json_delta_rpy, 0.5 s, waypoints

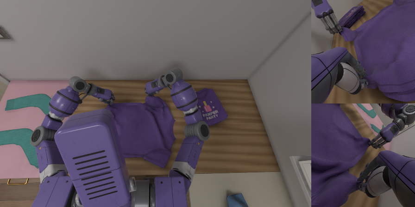R 615 -129 113, 24 0 -97, -15 99 -4, 0, tips 14 46 122, 22 58 125, 4 53 124, -13 51 122. L 580 139 62, 3 0 -100, -6 100 0, 0, tips 15 -45 122, 21 -59 126, 4 -52 123, -12 -52 122. Base. Camera 143 -121 903, 46 -3 -89, -1 -100 3

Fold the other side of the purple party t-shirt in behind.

{"right": {"position": {"x": -54.4, "y": -0.5, "z": 32.0}, "rotation": {"roll": 0.2, "pitch": 0.4, "yaw": -0.2}, "thumb": {"thumb_x": 2.1, "thumb_y": 11.4, "thumb_z": -4.9}, "index": {"index_x": -1.5, "index_y": -12.3, "index_z": -4.9}, "middle": {"middle_x": -0.4, "middle_y": -1.3, "middle_z": -0.5}, "ring": {"ring_x": 0.0, "ring_y": -0.1, "ring_z": 0.0}}, "left": {"position": {"x": -26.0, "y": -0.5, "z": 14.4}, "rotation": {"roll": -0.1, "pitch": -1.5, "yaw": -0.5}, "grip": 0.01, "thumb": {"thumb_x": 2.1, "thumb_y": -12.0, "thumb_z": -5.1}, "index": {"index_x": -0.6, "index_y": 12.7, "index_z": -4.6}, "middle": {"middle_x": 0.1, "middle_y": -0.5, "middle_z": 0.0}, "ring": {"ring_x": 0.0, "ring_y": -0.6, "ring_z": 0.0}}, "base": {"forward": -0.7, "left": -0.2, "turn_left": 0.0}}
